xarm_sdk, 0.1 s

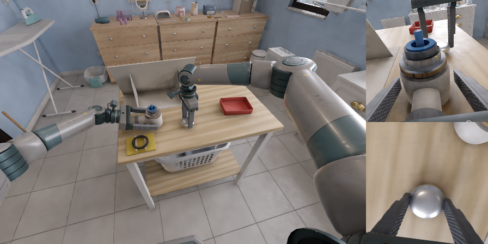R 680 -140 23, 0 0 -100, 98 17 0, 66. L 717 30 29, 6 -94 -34, -100 -7 0, 104. Camera 137 -14 595, 68 -13 -72, -18 -98 0
right.set_servo_cartesian([680.2, -139.8, 22.7, -179.8, 0.0, 100.0])
right.set_gripper_position(441)
left.set_servo_cartesian([716.5, 29.5, 28.9, 179.5, -69.9, -85.7])
left.set_gripper_position(691)

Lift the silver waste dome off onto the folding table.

right.set_servo_cartesian([680.2, -139.6, 15.0, -180.0, 0.0, 100.1])
right.set_gripper_position(377)
left.set_servo_cartesian([716.6, 29.2, 29.0, 179.6, -69.9, -85.8])
